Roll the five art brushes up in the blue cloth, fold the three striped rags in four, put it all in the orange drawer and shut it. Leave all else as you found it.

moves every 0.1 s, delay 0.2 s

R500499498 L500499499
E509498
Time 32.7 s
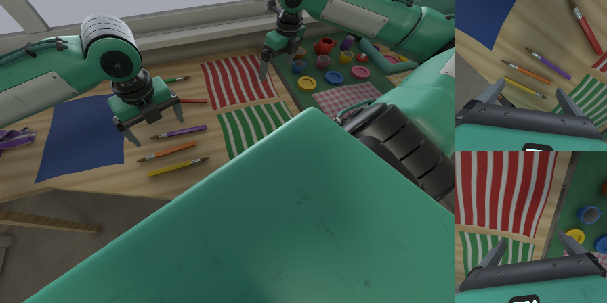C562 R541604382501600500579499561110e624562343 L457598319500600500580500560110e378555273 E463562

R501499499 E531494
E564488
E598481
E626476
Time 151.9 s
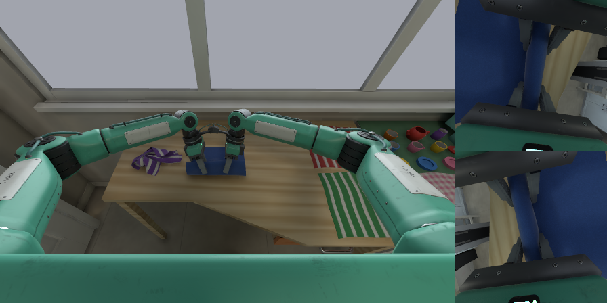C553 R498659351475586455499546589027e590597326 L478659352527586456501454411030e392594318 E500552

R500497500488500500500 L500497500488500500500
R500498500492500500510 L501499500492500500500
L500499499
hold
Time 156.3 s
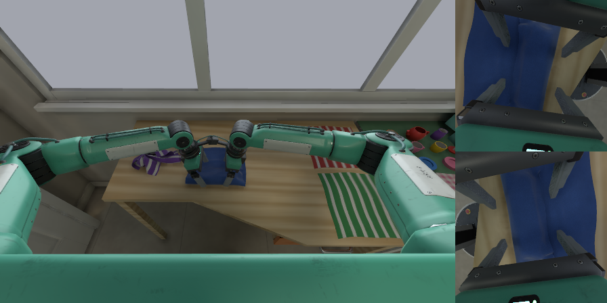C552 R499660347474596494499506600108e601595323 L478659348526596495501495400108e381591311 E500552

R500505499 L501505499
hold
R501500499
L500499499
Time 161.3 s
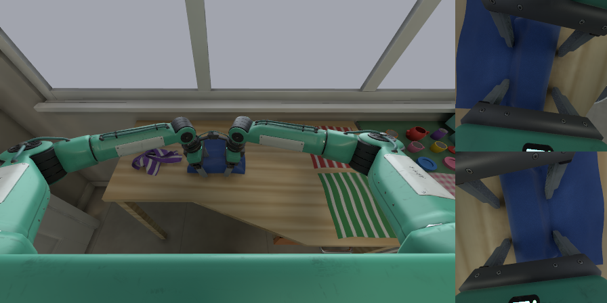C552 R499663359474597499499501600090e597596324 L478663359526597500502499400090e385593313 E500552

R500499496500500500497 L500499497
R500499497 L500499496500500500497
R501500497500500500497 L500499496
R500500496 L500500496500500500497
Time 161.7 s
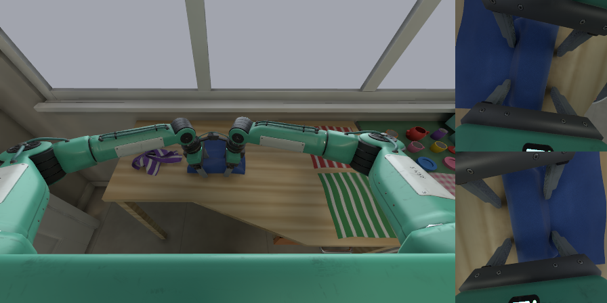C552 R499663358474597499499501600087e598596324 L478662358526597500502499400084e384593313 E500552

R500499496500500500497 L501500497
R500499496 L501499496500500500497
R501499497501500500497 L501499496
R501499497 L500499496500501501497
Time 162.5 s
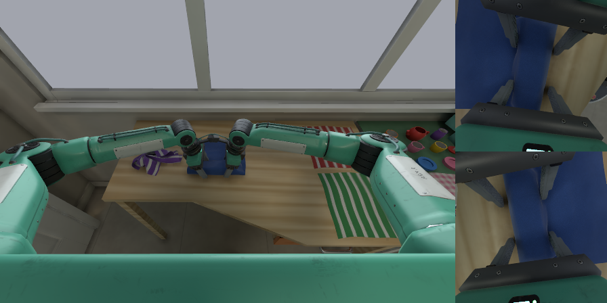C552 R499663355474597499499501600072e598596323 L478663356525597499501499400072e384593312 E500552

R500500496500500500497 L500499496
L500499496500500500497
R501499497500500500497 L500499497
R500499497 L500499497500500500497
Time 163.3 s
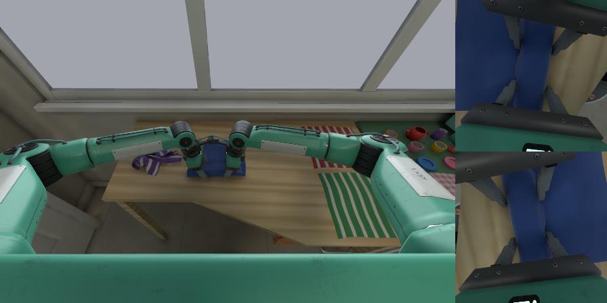C552 R499663353474597499499501600060e599597323 L478662354525597499501499400060e383593312 E500552

R500499497500500500497 L500500497
R500499497 L500500497500500500497
R500499497500500500497 L500499497
L500499498500500500497
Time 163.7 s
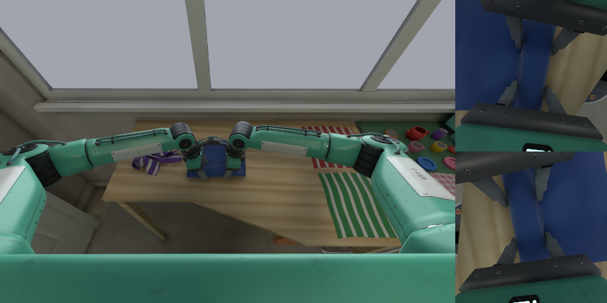C552 R499663352475597499499501600058e599597323 L478663353526597500501499400054e382594311 E500552

R501499499500500500497 L500499499
L500499499500500500497
R500499499500500500497
L501499499500500500497
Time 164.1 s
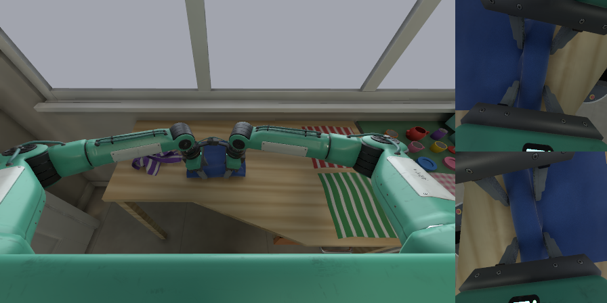C552 R499663352475597499499501600049e599597323 L477663353526597499501499400048e382594311 E500552

R500499499500500500497
L501499499500500500497
R501499499501500501497 L500499499
L500499499500500500497
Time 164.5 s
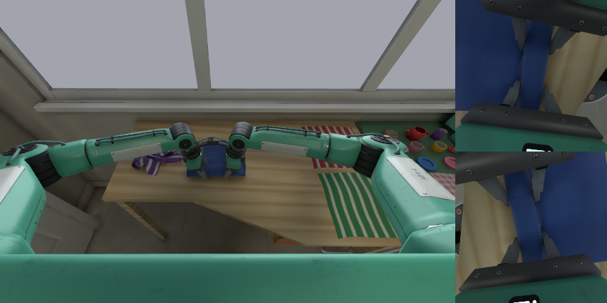C552 R499663352475597499499501600046e599597323 L478662353526597499501499400043e382594311 E500552

R500500500500500500497
R500499500 L500500499500500500497
R500500500500500500497 L500500499500500500497
L500500499500500500497
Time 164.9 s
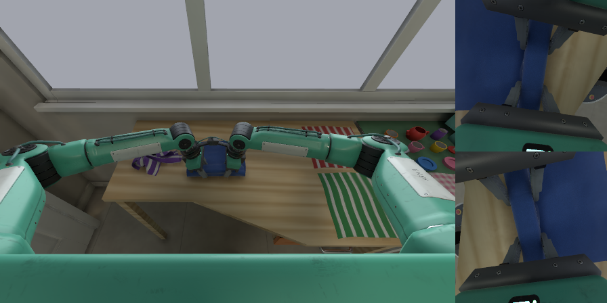C552 R499663352474597499499501600041e599597323 L478662353526597500501499400041e382594311 E500552

R501500499500500500497 L500500499500500500497
hold
hold
hold
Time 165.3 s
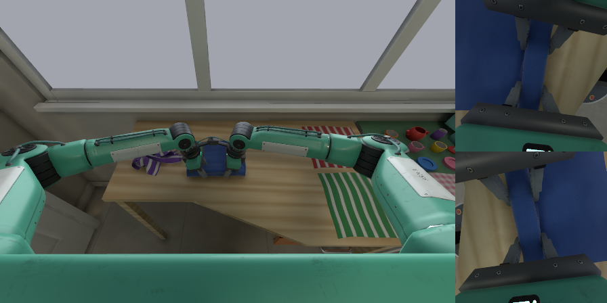C552 R499663352474597499499501600041e600597323 L478662353526597500502499400041e382594311 E500552

hold
R500499499498500500500 L500500499498500501500
R500499499496500500500 L500500500496500501500
R500500499494500500497 L500500500494500500497
R500500499493500500500 L500500499493500500497
R500500499493500500497 L500500499493500500497
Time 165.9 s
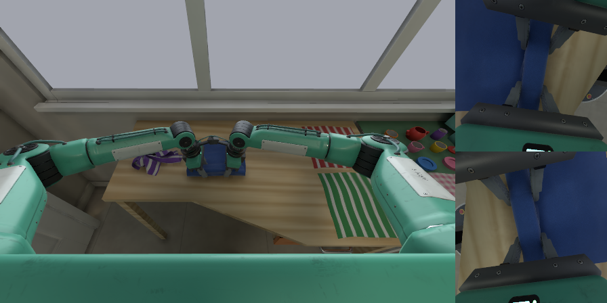C552 R499663352474596493499507600038e599597323 L477662353526596494502493400038e383594312 E500552

R500498499493500500497 L501500499493501500497
L501500499
R500499499499500500497 L501500499498500500497
R500499499500500500500
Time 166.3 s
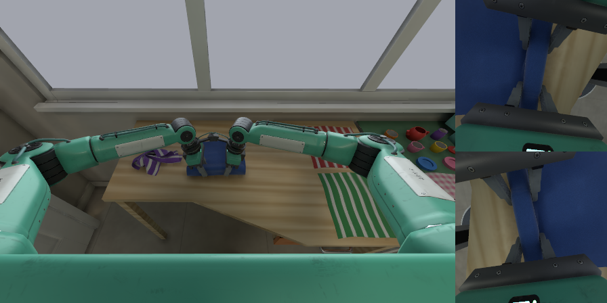C552 R499663352474595486499515599035e597597323 L478662353526596486501485401036e385594313 E500552

R500499499500500500497 L500500499500500500497
hold
R500500499500500500497 L500500500501500500497
hold
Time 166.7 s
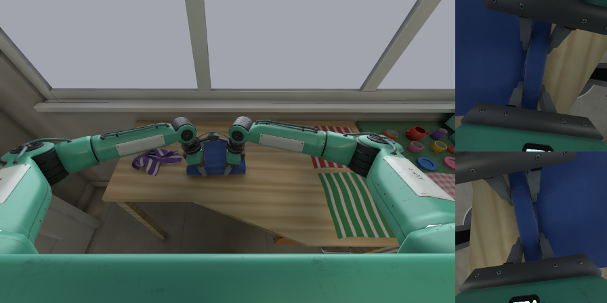C552 R498663352474595486498515599032e597597323 L477662353526595486501485401033e385594313 E500552

R501501499
L500501499499500501497
R500501499498500500500 L500500500498500501500
R500500499497500499500 L500500500497500500500
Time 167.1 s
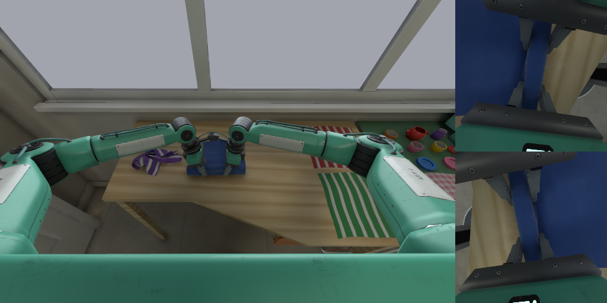C552 R499663352474595485499515599032e597598323 L478662353526596485501484401032e385594313 E500552

R500500499496500499500 L501500500496500500500
R500500499495500500500 L500500499495500500500
R500500499493500500497 L500499500494500500500
R500500499491500500500 L501499500492500500500
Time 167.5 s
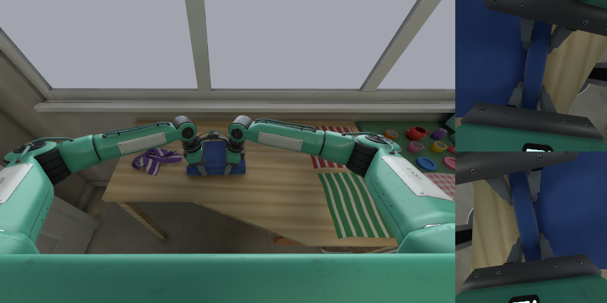C552 R499663352474595480499520598032e596598324 L478662353526595480501479402032e387594314 E500552

R500500499490500500500 L501499500491500500497
R500500499490500500497 L500500499490500500500
R500500498490500500497 L500500499490500500497
R500500498490500500497 L500499499490500500497
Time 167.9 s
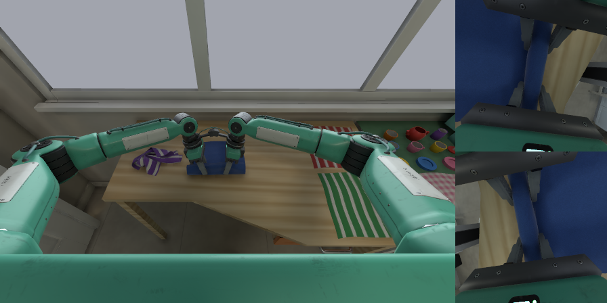C552 R499662352475591467499534594030e592598325 L478662353526591467501466406030e390595316 E500552

R500500498489500500500 L500500499490500500500
R500500498489500500497 L500500500490500500497
R500500498490500500497 L500500500490500500497
R500500498490500500500 L501500500490500501497
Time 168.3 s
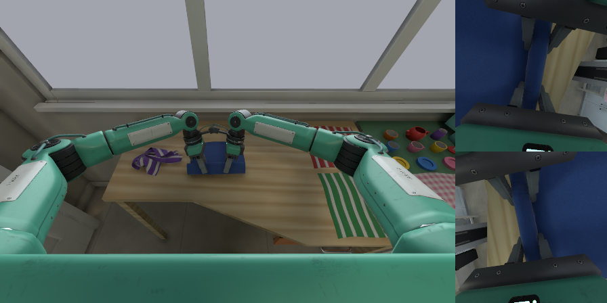C552 R499661353475586456499545589028e588599325 L477661354527586457501455411029e394596318 E500552

R500500498490500500497 L500500499490500501500
R500500499490500500500 L500500499490500500500
R500500498490500500500 L500500499490500500500
R500501498489500499500 L500500500490500500500
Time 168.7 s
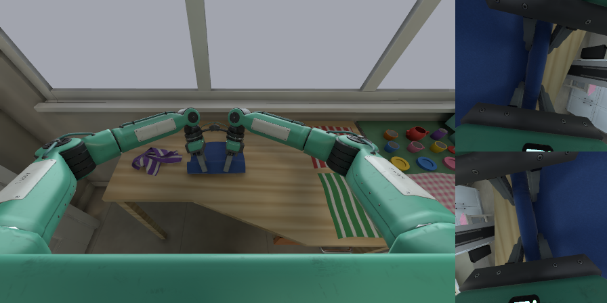C552 R498661353474578443499558581028e584600326 L477660354527578444501441419028e399597320 E500552

R500501498489500499500 L501501500490500500500
R500501498490500500497 L501501500490500500497
R500501498490500500500 L501501499490500501500
R500501499491500500500 L501501500491499501500
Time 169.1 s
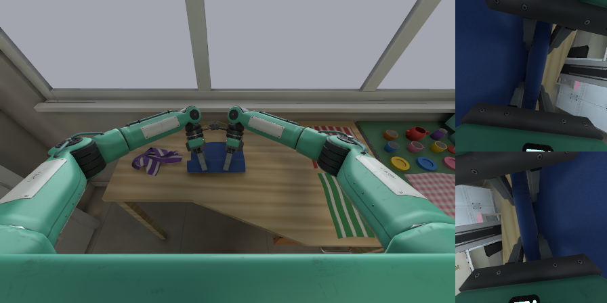C552 R499660353475571434499568573028e578602327 L478660355527570434501432427028e405599322 E500552

R500501498492500500500 L501501500492499500500
R500501498493500500500 L500501499494500500500
R500501498494500500500 L500501499495500500500
R500501498496500500500 L501501500496500501500
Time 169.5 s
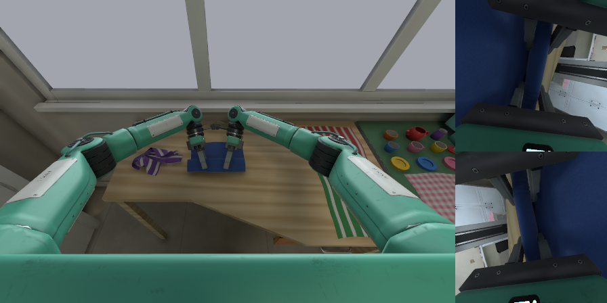C552 R499660354475562425499577564028e572602327 L477659355527562426501423436028e410600323 E500552

R500501498497500500500 L501502499497500501500
L501502499
hold
hold
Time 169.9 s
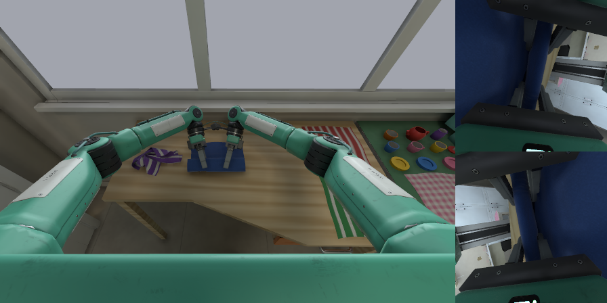C552 R499660354475559423499579561028e570603327 L478659355526559423501421439029e413601324 E500552

L500500499501499500510
L500499499501499500511
L500497499502499500500
R500502498500500500497 L500498500503499500508
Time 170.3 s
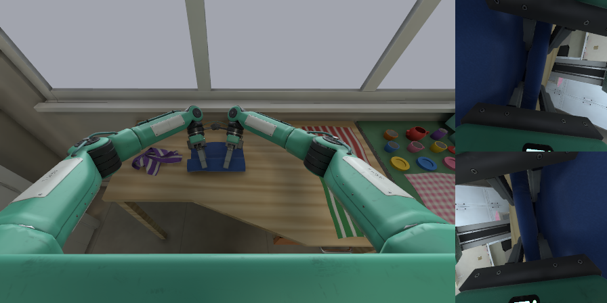C552 R499660354475559423499579561027e570603327 L477658355527559424501421439037e412600324 E500552

L500496500503500500500
L500497500503500500508
L500496501504500500500
L500498502505500501507
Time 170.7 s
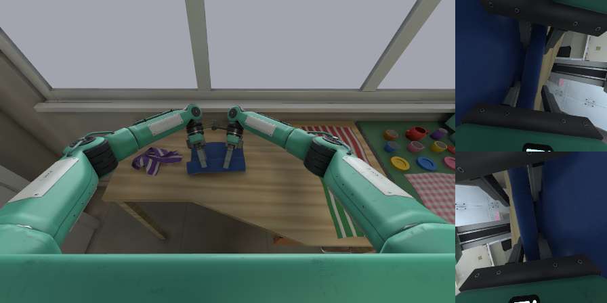C552 R498660354475559423499579561027e570603327 L478657355527562426501423436052e410600323 E500552

R500501498500500500497 L501497502506500500500
L501498502507500500507
L500497502508500500500
L500498502508500500507
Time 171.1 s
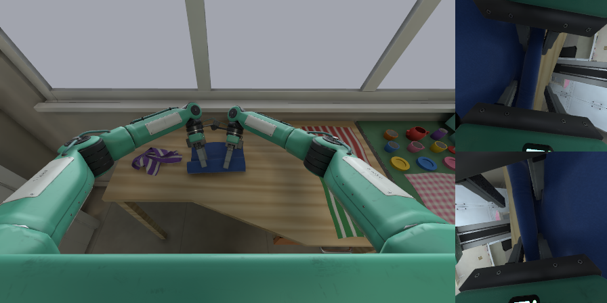C552 R498660353475559423500579561027e570603327 L478656356527567431501428431066e407598323 E500552

L500497502509500500500
L500498502510500500500
L500499501510500500500
L501501500511500500500
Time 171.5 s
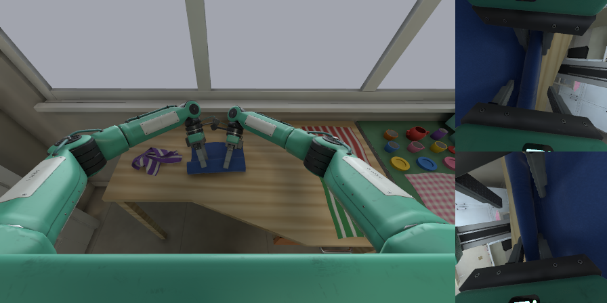C552 R499660353475559423500579561027e570603327 L478655357527576441501439421073e402597322 E500552

L500502500513499500500
L500503500514500500500e486495496
L500504500515500500500
L501504500515500500500
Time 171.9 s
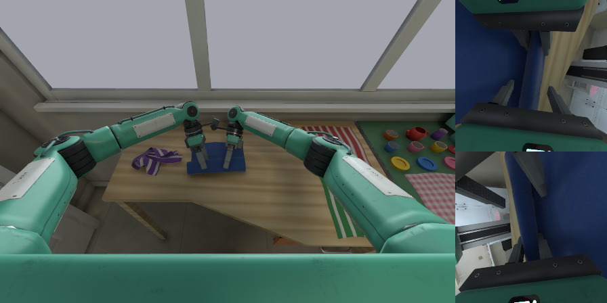C552 R499660353475559423500579561027e570603327 L477656358527585454502452412073e396595319 E500552

L500504500515500500500
L500503500514500500500
L500502499514500500500
L500502499515500500500
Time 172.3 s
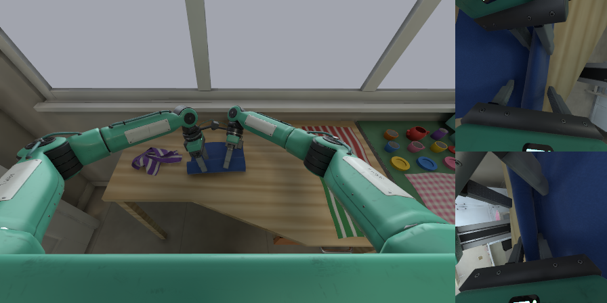C552 R499659353475559423500579561027e570603327 L478658358527593476502474403073e390594317 E500552

L500502499515500501500
L501502498515500501500
L501502498515500500500
L500501499515500500497e490499493
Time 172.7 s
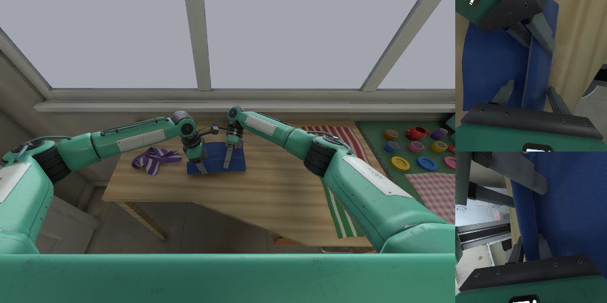C552 R499660353475559423500579561027e570603327 L478659358525597494502493400073e385594313 E500552

L500501499513500500497
L501500499511500500500
L501501498508500500500
L501500499506500500500
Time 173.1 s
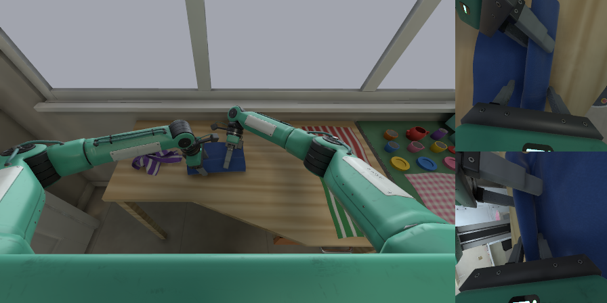C552 R499660353475559423500579561027e570603327 L477660358525596514502514401070e381594311 E500552

hold
hold
hold
hold
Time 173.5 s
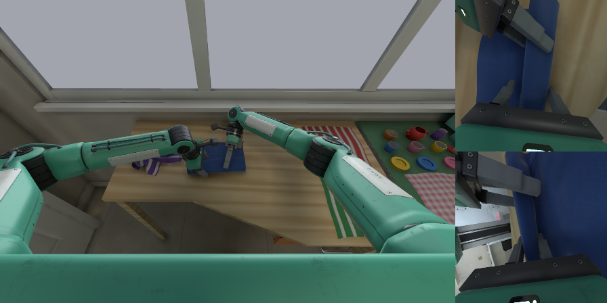C552 R499660353475559423500579561027e570603327 L478660358525595517502517402070e381594310 E500552

L500500499500500500497
L500500498
L500500498500500500497
hold
L501500499
L501500499500500500497
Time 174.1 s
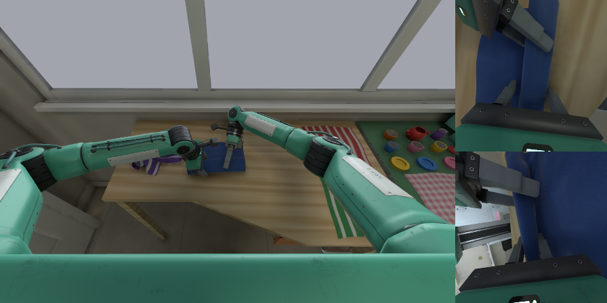C552 R499660353475559423500579561027e570603327 L478661357525595517502517402063e380594309 E500552

hold
L500500499500500500497
hold
L500500498501500500497
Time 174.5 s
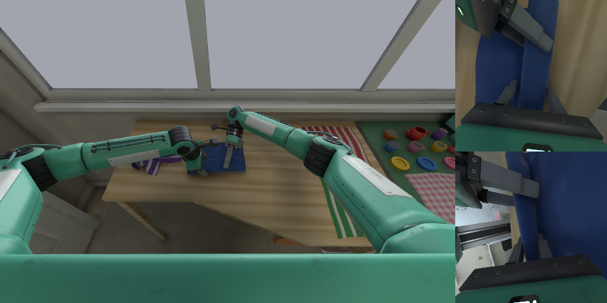C552 R499660354475559423500579561027e570603327 L478661357526595517502517402058e380595309 E500552

hold
L501500499500500500497
hold
L501500499500500500497
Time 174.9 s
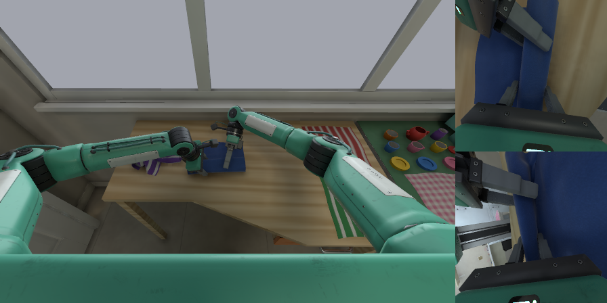C552 R499660354475559423500579561027e570603327 L478661357526595517502518402052e380595309 E500552

hold
L500500498500500500497
L500500499
L501500499500500500497
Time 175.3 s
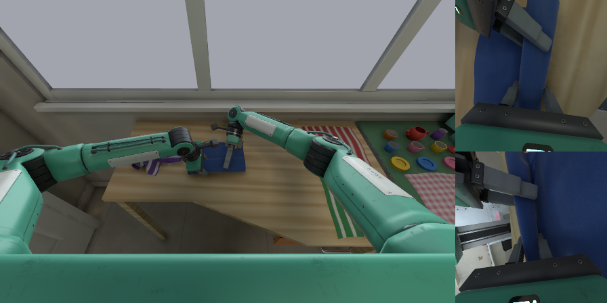C552 R499660354475559423500579561027e570603327 L478661357526595517502518402047e380595309 E500552

hold
L501499499500500500497
hold
hold
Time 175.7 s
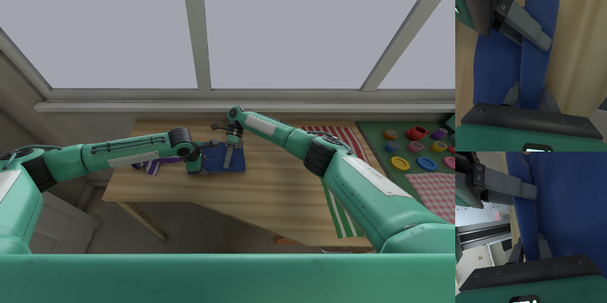C552 R499660354475559423500579561027e570603327 L478661357526595517502517402044e380595309 E500552

hold
hold
hold
hold
R501500498501499500510
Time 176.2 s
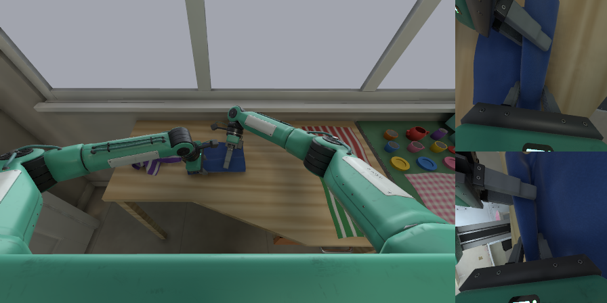C552 R499660354475559423500579561027e570603327 L478661357526595517502517402044e380595309 E500552

R501499498501499500512
R501497499502500501500 L501499500500500500497
R501498500502500501508 L500500500
R501497500503500500500 L500500500500499500497
R500497499503500500508
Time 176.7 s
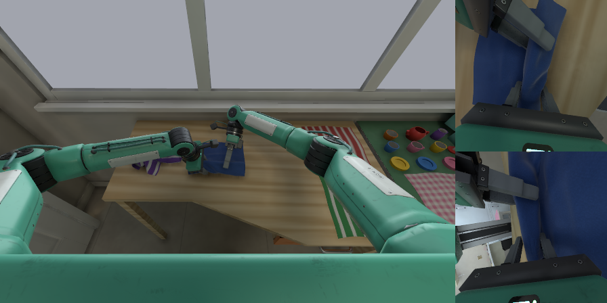C552 R499658353475560424499578562043e571602327 L478661357526595517502517401040e380595309 E500552

R500496500504500500500
R501501499499500500500
hold
hold
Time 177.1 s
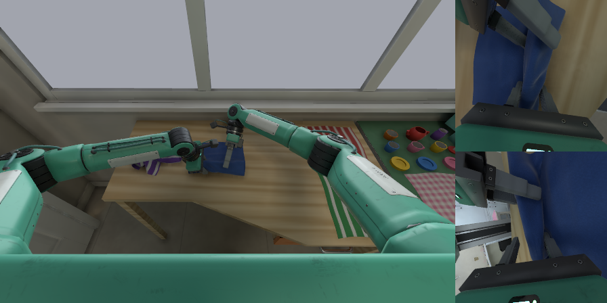C552 R499657354475562425499577564052e572602327 L478662357526595517502517402037e380595309 E500552

hold
hold
hold
R500499498502500500503
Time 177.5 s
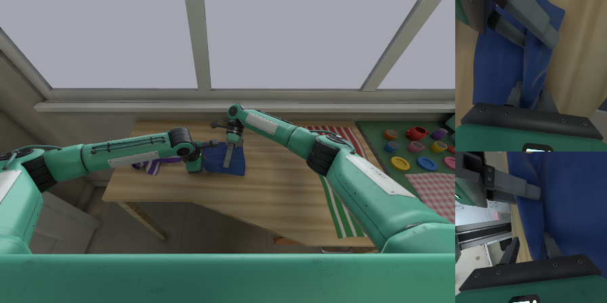C552 R499657354475561425499578563051e572602327 L478662357526595517502517402037e380595309 E500552

R501497499503500500504
R501496500505501500500
R501496501506501500506
R500495500506500501500
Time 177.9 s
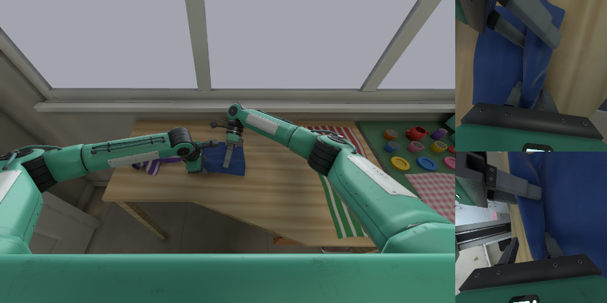C552 R499657354475563426499576565055e574601327 L478662357526595517502517402037e380595309 E500552

R500496500507500501506 L501499499500500500503
R501498501508500500500
R501498501508500500507
R500498501509500500500 L500499499500500500497
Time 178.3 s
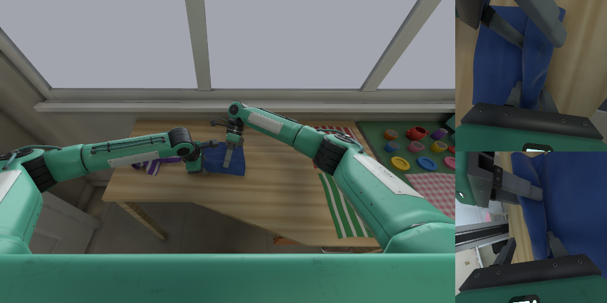C552 R499656354475571434499568573067e579600327 L478662357526595517502517401040e380595309 E500552

R500498501510500500506
R500499500510500500500
R501499500510500500500
R501500499511500500500
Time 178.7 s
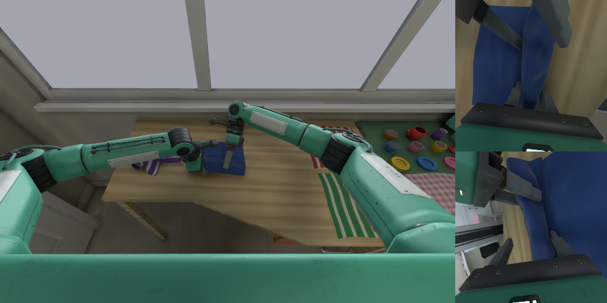C552 R498655355475578443499559581080e583599327 L478661357526595517502517401037e380595309 E500552

R501501499512500500503e513495499
R501502499513499501500
R500503499514499501500
R501504498514500500500
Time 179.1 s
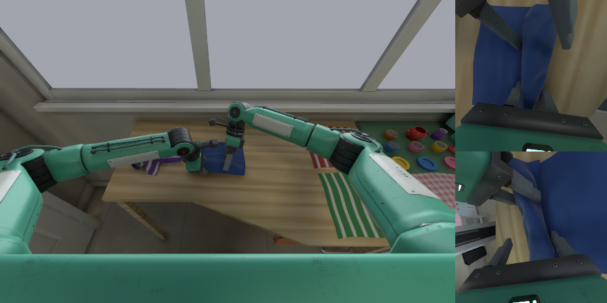C552 R499656355475586456499545589083e589597326 L477661357526595517502517401037e380595309 E500552

R501505498514500500503
R501505498514500500500
R500504498513500500500
R500504499512500500500
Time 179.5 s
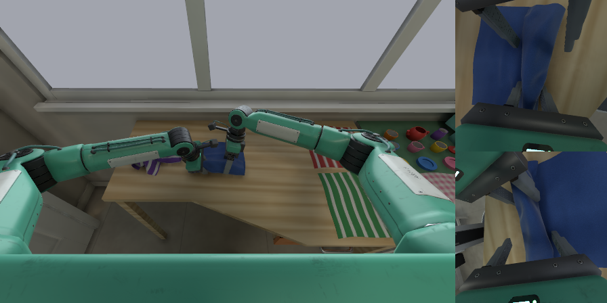C552 R499658355474593475499526597086e594597324 L477661357526595517502517401037e380595309 E500552

R500504499512500500500
R500504498512500500500
R501503498511500500500
R501503499510500500500
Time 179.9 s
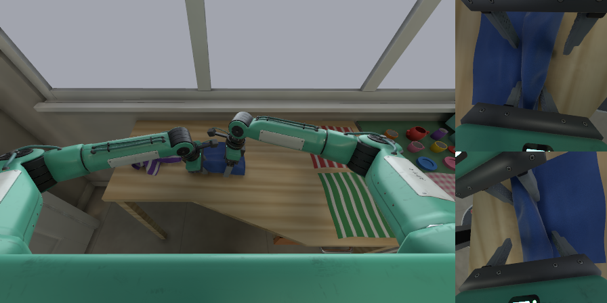C552 R498659354474596492499508600086e598598323 L477661357526595517502517401037e380595309 E500552

R501503499509500500500
R500502499507500501500
R500501498505500500500
R500500499503500500500
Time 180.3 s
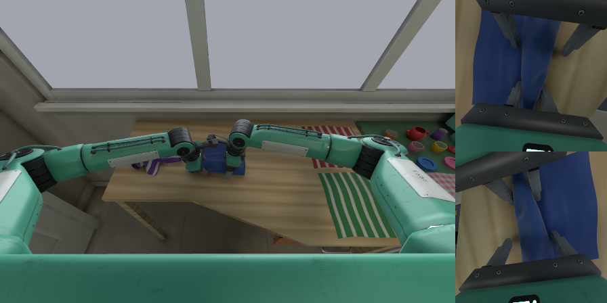C552 R499661354474596505499494600086e600598322 L477661357526595517502517401037e380595309 E500552

R500500499
hold
hold
R501500500498500500500 L501500499497500500500
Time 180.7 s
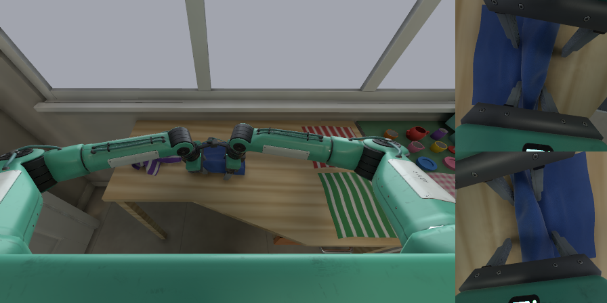C552 R499661354474596509499491600086e601599321 L477661357526595517502517401038e380595309 E500552

R501500501497500500497 L501500498494500500500
R500501502496500500500 L500501498492500500500
R500501502496500500500 L500501498492500500500
R500501502496500500500e496497503 L500500498492500500500
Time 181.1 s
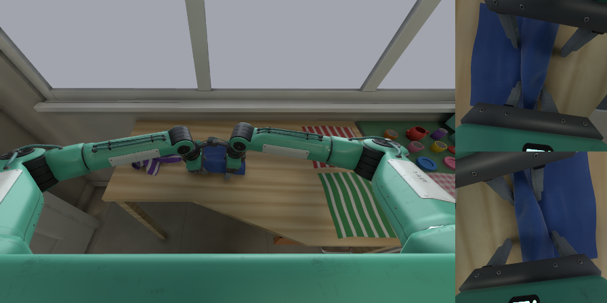C552 R499662355474596505499495600083e600599322 L477662356526596510502510401038e381595310 E500552

R501500501496500500500 L501500498493500500500
R500500500 L500500499495500500500
L500500499
hold
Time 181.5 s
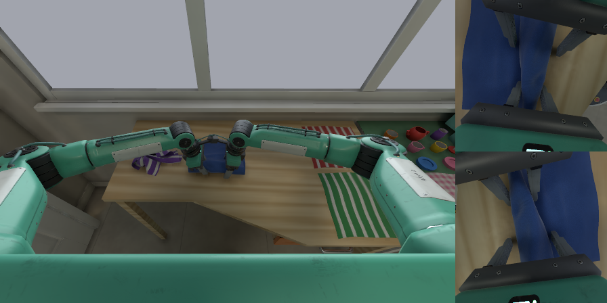C552 R499663355474597500499500600083e599598322 L478663356526597501502501400038e383595311 E500552

R500499499500500500497
hold
R501499499500500500497
R501499499500500500497
